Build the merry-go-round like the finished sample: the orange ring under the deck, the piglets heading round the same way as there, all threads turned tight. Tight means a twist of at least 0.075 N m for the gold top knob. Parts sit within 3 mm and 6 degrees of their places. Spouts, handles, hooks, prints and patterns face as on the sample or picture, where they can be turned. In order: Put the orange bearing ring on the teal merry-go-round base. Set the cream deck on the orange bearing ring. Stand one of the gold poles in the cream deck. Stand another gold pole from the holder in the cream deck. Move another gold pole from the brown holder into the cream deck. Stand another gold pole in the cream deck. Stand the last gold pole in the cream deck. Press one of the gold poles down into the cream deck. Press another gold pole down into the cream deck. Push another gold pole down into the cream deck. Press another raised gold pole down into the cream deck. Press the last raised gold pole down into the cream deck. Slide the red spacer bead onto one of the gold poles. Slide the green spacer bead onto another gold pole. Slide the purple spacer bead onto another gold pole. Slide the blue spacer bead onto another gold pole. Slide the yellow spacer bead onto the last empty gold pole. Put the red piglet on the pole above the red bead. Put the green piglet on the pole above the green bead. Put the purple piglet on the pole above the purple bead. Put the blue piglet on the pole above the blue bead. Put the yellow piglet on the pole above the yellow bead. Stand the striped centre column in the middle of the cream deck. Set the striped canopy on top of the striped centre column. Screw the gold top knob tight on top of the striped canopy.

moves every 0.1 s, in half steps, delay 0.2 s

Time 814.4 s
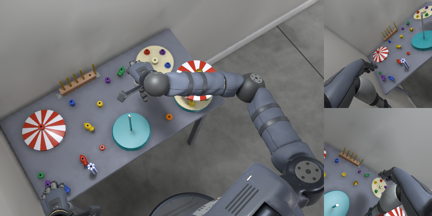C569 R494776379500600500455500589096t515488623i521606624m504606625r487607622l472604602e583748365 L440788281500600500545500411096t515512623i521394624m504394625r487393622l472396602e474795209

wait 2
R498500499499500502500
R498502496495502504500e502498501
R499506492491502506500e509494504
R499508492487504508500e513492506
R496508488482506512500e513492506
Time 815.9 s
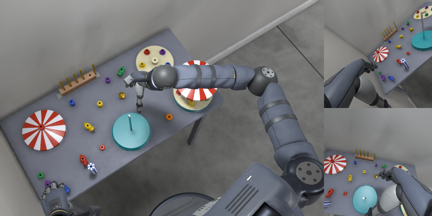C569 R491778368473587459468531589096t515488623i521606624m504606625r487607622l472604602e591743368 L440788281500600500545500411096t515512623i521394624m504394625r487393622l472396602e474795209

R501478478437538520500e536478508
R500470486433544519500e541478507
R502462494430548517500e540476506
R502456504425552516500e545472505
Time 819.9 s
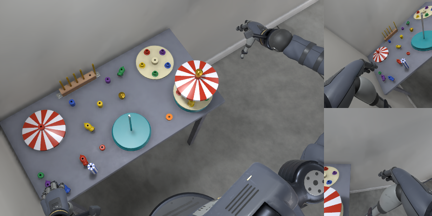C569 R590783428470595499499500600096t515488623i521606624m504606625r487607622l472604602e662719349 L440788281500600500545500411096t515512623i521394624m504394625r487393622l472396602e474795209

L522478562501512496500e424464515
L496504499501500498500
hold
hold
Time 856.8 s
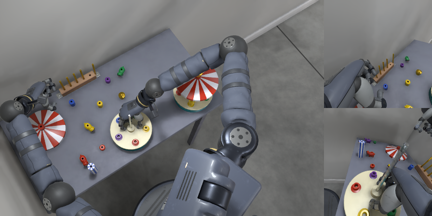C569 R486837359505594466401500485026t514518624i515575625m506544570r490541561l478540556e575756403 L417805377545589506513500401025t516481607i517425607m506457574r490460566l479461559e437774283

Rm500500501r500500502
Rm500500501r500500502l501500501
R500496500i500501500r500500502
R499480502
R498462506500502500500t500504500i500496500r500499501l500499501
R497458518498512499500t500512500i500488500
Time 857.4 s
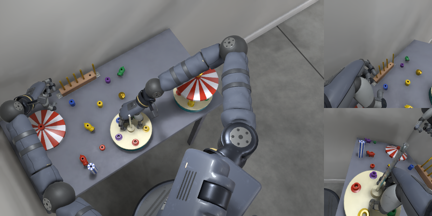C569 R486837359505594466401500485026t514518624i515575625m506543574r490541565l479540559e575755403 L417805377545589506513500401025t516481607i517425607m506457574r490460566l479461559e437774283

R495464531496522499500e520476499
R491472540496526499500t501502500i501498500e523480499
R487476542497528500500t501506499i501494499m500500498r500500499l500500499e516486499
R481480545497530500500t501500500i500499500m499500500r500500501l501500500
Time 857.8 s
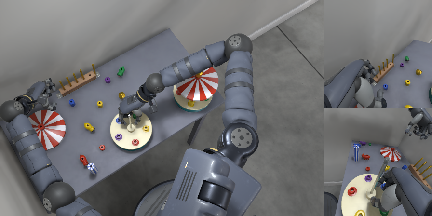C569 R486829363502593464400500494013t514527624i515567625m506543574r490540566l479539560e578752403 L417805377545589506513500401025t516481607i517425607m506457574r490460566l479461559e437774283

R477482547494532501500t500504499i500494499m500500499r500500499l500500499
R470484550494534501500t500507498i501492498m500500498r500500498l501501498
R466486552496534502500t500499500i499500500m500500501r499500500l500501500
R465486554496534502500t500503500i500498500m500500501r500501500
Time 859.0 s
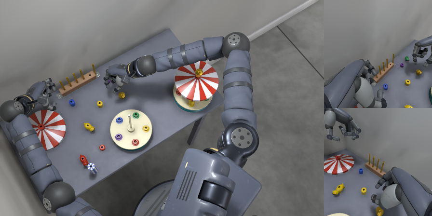C569 R465819396471589465423500564007t515531624i516563625m506543574r490540566l478539559e575751403 L417805377545589506513500401025t516481607i517425607m506457574r490460566l479461559e437774283

R462498551498536506500e464512499
R463500552497536505500
R463500552497536505500
R465504549498536503500
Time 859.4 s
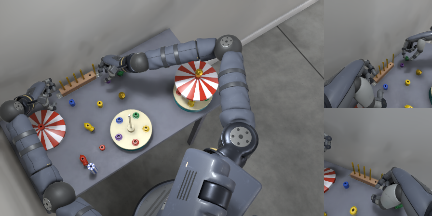C569 R457819408459587472443499582007t515531624i516563625m506543574r490540566l478539559e569755403 L417805377545589506513500401025t516481607i517425607m506457574r490460566l479461559e437774283

R468506546498532503500
R474512538499526504500
R482518526500518503500
R490520515499510502500
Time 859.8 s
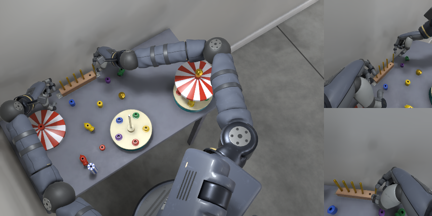C569 R449819419450585481466500594007t515531624i516563625m506543574r490540566l478539559e560758403 L417805377545589506513500401025t516481607i517425607m506457574r490460566l479461559e437774283

R497518505500504500500
hold
hold
R498500499
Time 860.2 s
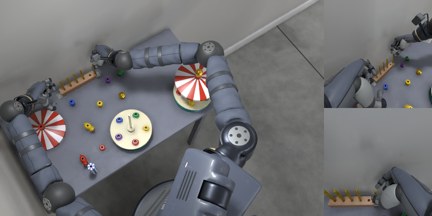C569 R446823423448584485474501597007t515531624i516563625m506543574r490540566l478539559e556762401 L417805377545589506513500401025t516481607i517425607m506457574r490460566l479461559e437774283

hold
R500502500
R501508498
R500512500
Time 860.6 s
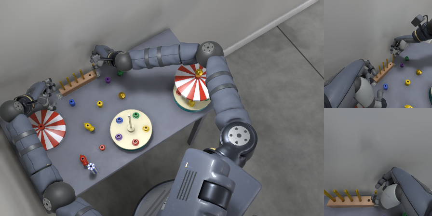C569 R446824423448584486474500597007t515531624i516563625m506543574r490540566l478539559e555762401 L417805377545589506513500401025t516481607i517425607m506457574r490460566l479461559e437774283

R500508500
R500502500
hold
Rt500504500i500496500
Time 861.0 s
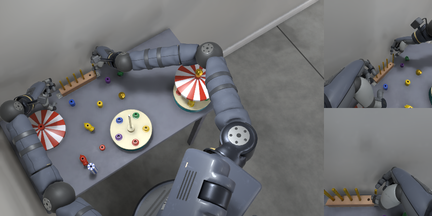C569 R446826423448584486474500597007t515531624i516563625m506543574r490540566l478539559e555763401 L417805377545589506513500401025t516481607i517425607m506457574r490460566l479461559e437774283

Ri500495500
Rt500504500
Rt500504500i501495500
Rt500504500i501495500
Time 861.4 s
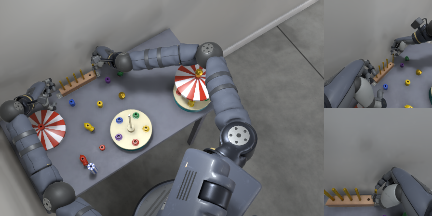C569 R446826423448584486474500597003t515533624i516560626m506543574r490540566l478539559e555763401 L417805377545589506513500401025t516481607i517425607m506457574r490460566l479461559e437774283

Ri501495500
Rt500501499i500498499
Rt501506498i501493497m500500499r500500499l501500499
Rt501511496i502489495m500500497r500500497l501500497
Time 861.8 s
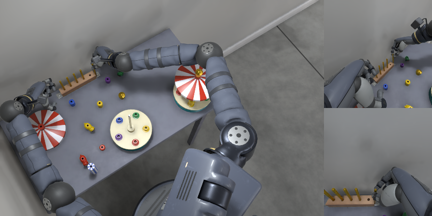C569 R446826423448584486474500597000t515536625i516556626m506543574r490540566l478539559e555763401 L417805377545589506513500401025t516481607i517425607m506457574r490460566l479461559e437774283

Rt501513496i502488496
Rm500500497r500500497
Rm500500497r500500497l501501497
Ri502488495m500500497
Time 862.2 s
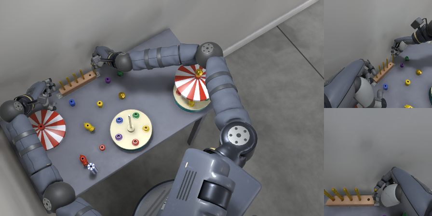C569 R446826423448584486474500597000t515537624i517555625m506543571r490540563l479539557e555763401 L417805377545589506513500401025t516481607i517425607m506457574r490460566l479461559e437774283

Rt502511496m500500497r500500497
Rm500500497r500501497l500500498
R500496500
R500474500i501489496m500500497r500501497l500500498e505482503
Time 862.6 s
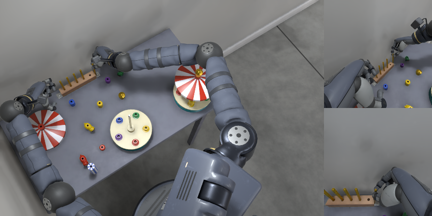C569 R446826423448584486474500597000t515537624i517555625m506544568r490540560l479540554e555763401 L417805377545589506513500401025t516481607i517425607m506457574r490460566l479461559e437774283

R501448498e508470506
R503434495e513464506
R509434491500496500500m500501498r500501499l500501499e520464507
R521454478500486500500
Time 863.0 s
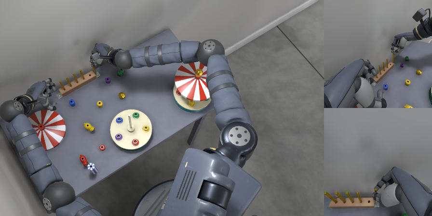C569 R446818423447584486474500597000t515537624i516555625m506544565r490541557l479540552e556760402 L417805378545589506513500401025t516481607i517425607m506457574r490460566l479461559e437774283

R530476465500474500500
R536486459500468500500t503511496r499501499l500501499
R538488456500468500500
R538488453500468500500
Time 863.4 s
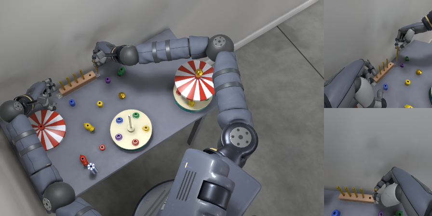C569 R451810417450584479462500592000t515537624i516555625m506545563r490542557l478541551e563754403 L417805377545589506513500401025t516481607i517425607m506457574r490460566l479461559e437774283

R539488452499466502500
R542490451499464502500e547482499
R544490448498464499500e546480498
R545488446500462500500e543484498
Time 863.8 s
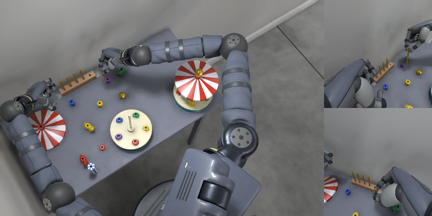C569 R460807407456584468440499580000t516537624i516555625m506545563r490542556l478542551e574752404 L417805377545589506513500401025t516481607i517425607m506457574r490460566l479461559e437774283

R545492443500462500500e541490494 Le500502500
R545494443500462500500e538494495 Le498502499
R545496443500460500500
R546498445500460500500
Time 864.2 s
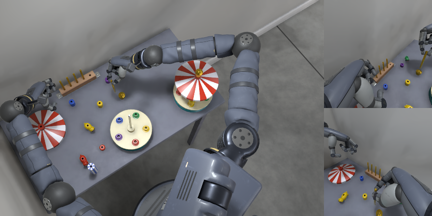C569 R469805396465584458423499564000t516537624i516555625m506545563r490542556l478542551e583749403 L417805377545589506513500401025t516481607i517425607m506457574r490460566l479461559e437774283

R546500445498462499500
R545502443498462499500
R543504442500460500500
R543504442500460500500
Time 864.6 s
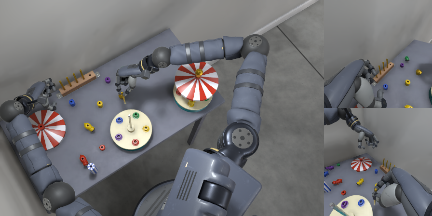C569 R479805384478584450408499539000t516537624i516555625m506545563r490542556l478542551e591750401 L417805377545589506513500401025t516481607i517425607m506457574r490460566l479461559e437774283

R545506443500462500500
R545506443500462500500
R544506445500464500500e508498499
R536510452500468500500e503498500
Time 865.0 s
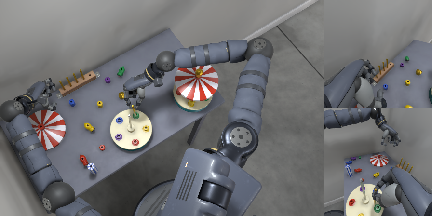C569 R490806370495584446400499508000t516537624i516555625m506545563r490542556l478542551e595752400 L417805377545589506513500401025t516481607i517425607m506457574r490460566l479461559e437774283

R528514464500476500500
R516516477498484499500
R508514489498492499500
R503508495t501511496r500501500
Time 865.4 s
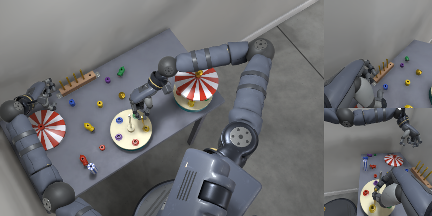C569 R497808361505584446401499488000t516537624i516555625m506545563r490542556l478542551e596752399 L417805377545589506513500401025t516481607i517425607m506457574r490460566l479461559e437774283

hold
hold
hold
R509504504498500506500
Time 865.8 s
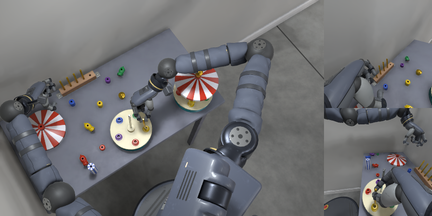C569 R499810359508584446401499485000t515537623i516555625m506545563r490543556l478542550e595753400 L417805377545589506513500401025t516481607i517425607m506457574r490460566l479461559e437774283

R517508507496500512500
R514508505498500510500
R506508502
R500510500 L498500499
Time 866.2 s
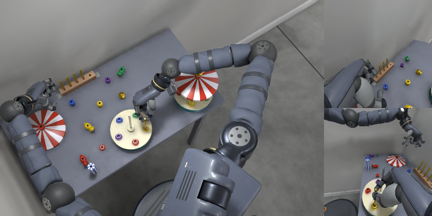C569 R501811360503583444401494485000t515537623i516555625m506545563r490543556l478542550e599754398 L417805377545589506513500401025t516481607i517425607m506457574r490460566l479461559e437774283

R498512499
R500514500
R500512500
R500502500
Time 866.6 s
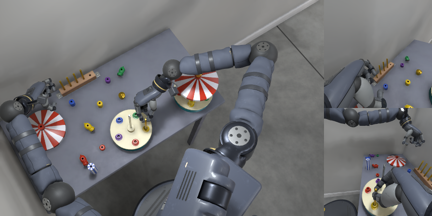C569 R501813360503583444401493485000t515537623i516555625m506545563r490543556l478542550e599755398 L417805377545589506513500401025t516481607i517425607m506457574r490460566l479461559e437774283

R500496500
R500496500
hold
R501498498
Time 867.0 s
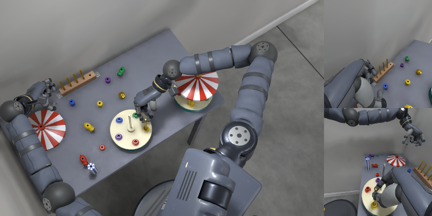C569 R501814360503583444401493485000t516537623i516555625m506545563r490543556l478542550e599755398 L417805377545589506513500401025t516481607i517425607m506457574r490460566l479461559e437774283

hold
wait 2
Rt501505499i501494498
Rt500501500i500500501
Rt500499500i500502500
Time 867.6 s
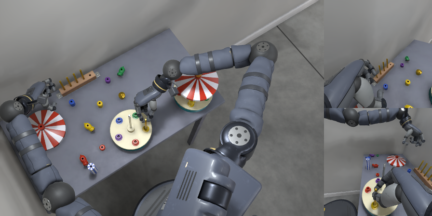C569 R501813360503583444401493485000t515537623i516555625m506545563r490543556l478542550e599755398 L417805377545589506513500401025t516481607i517425607m506457574r490460566l479461559e437774283

Rt500498500i500503500
Rt500496500i499503499
Rt500496500i499504500
Rt500498500
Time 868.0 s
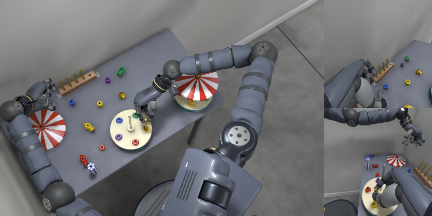C569 R501813360503583444401493485000t515536624i516557626m506545563r490543556l478542550e599755398 L417805377545589506513500401025t516481607i517425607m506457574r490460566l479461559e437774283

Ri499503500m500500502r500499502l500499502
Rt500499500m500500504r500497504l500499503
Ri500502500m500499504r500498507l501498506
R499488502m500499507r500500504l501498505
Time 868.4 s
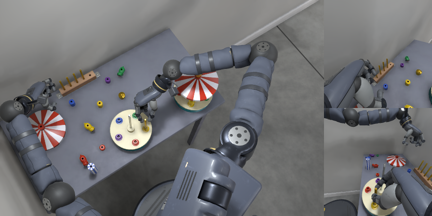C569 R501813360503583444401493485005t515533624i515561626m507545563r490543556l478541551e599755398 L417805377545589506513500401025t516481607i517425607m506457574r490460566l479461559e437774283

R498470503r500500503l500500502
R488464511500508500500t500499501m500501504r500500502l500500502
R472474522500518500500m500500502
R463486532501524498500m500500502r500500502
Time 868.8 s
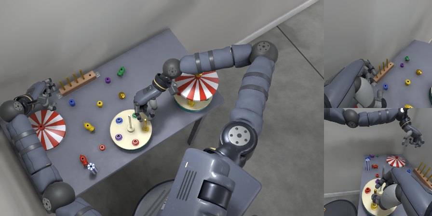C569 R501811360503583444401493485006t515532624i515563626m507543571r490541562l478539556e600754398 L417805377545589506513500401025t516481607i517425607m506457574r490460566l479461559e437774283

R456490538500528497500r500500502l501500502
R452492540498530499500m500500502
R452492540500530500500e477488508
R450490543501532498500
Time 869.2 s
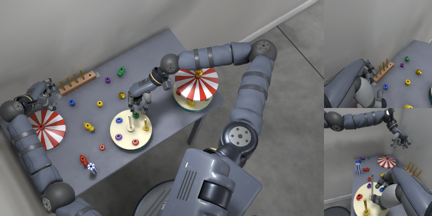C569 R493807367494583445400494501007t515531625i515563626m507543573r490541565l478539558e598753399 L417805377545589506513500401025t516481607i517425607m506457574r490460566l479461559e437774283

R446490545501534498500
R445492547501536498500
R445494547501538498500
R445498547500538500500
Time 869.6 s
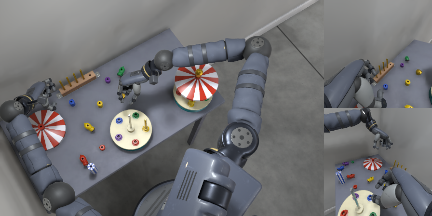C569 R482805376482583447403495525007t515531625i515563626m507544574r490541566l479539559e592751401 L417805377545589506513500401025t516481607i517425607m506457574r490460566l479461559e437774283

R446504545498536499500
R443506546498536499500e451488507
R443512546501538498500e447496506
R446516545501538498500
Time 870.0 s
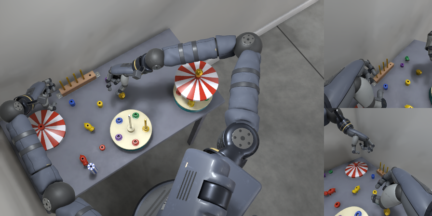C569 R469804387470583453413496550007t515531625i515563626m507544574r490541566l479539559e583749403 L417805377545589506513500401025t516481607i517425607m506457574r490460566l479461559e437774283

R447520544498538499500
R447524544498538499500
R446528545498536499500
R446530545498536499500
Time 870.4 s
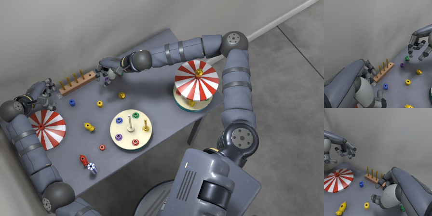C569 R458807396461584462428498569007t515531625i515563626m507544574r490541566l479539559e572750404 L417805377545589506513500401025t516481607i517425607m506457574r490460566l479461559e437774283

R446530542500538500500e435526491
R447528541500538500500e430522488
R451526539500534497500
R457528533500530497500
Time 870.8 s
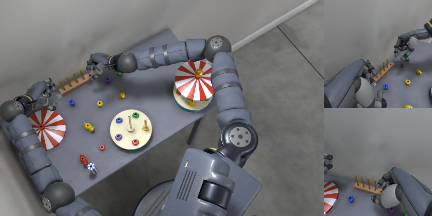C569 R445814407451583474452499588007t515531625i515563626m507544574r490541566l479539559e559756403 L417805377545589506513500401025t516481607i517425607m506457574r490460566l479461559e437774283

R467530526500522500500
R481532516500514500500
R493524507
R497514500
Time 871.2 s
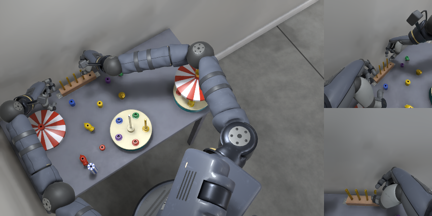C569 R435820415448584484471500596007t515531625i515563626m507544574r490541566l479539559e546761399 L417805377545589506513500401025t516481607i517425607m506457574r490460566l479461559e437774283

R500506500
hold
hold
hold
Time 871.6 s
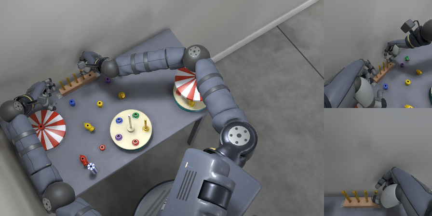C569 R434824416447584486474500597007t515531625i515563626m507544574r490541566l479539559e544763398 L417805377545589506513500401025t516481607i517425607m506457574r490460566l479461559e437774283

R502506501
R502510501t500506500i500495500
R500508500i500494500
Rt500506500i501494500
Rt500506500i501493500
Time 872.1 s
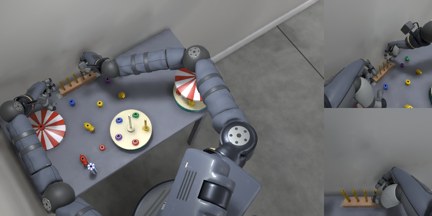C569 R434825416447584486474500597006t515532625i515562626m507544574r490541566l479539559e544764398 L417805377545589506513500401025t516481607i517425607m506457574r490460566l479461559e437774283

Rt500506500i501493500
R501500498t500504498i500495498
Rt501509496i502491496m500500498r500500499l500500499
Rt501514494i502487494m500500497r500500497l500500497
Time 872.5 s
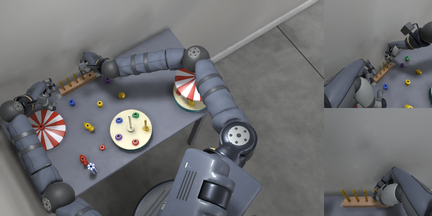C569 R434825416447584486474500597000t515537626i516556627m507544574r490541566l479539559e544764398 L417805377545589506513500401025t516481607i517425607m506457574r490460566l479461559e437774283

Rl501500497
Ri502487495m500500497r500500497
Rm500500497r500500497l501501498
Rm500500497l500500498
